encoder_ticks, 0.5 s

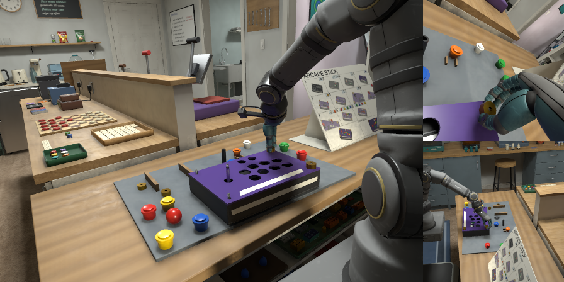R joints 38 13 26 113 -50 33 72, 500 -142 78, -1 1 -100, 68 -73 -1, 18, tips 14 25 104, 21 55 105, 5 56 105. Torso joints 447. Base. Camera -64 377 358, 83 -47 -31, -51 -86 -6
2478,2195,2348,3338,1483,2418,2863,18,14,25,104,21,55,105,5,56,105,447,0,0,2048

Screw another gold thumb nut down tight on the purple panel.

2286,2431,2277,2996,1532,2994,3458,4,14,33,102,20,50,104,5,53,104,447,0,0,2048
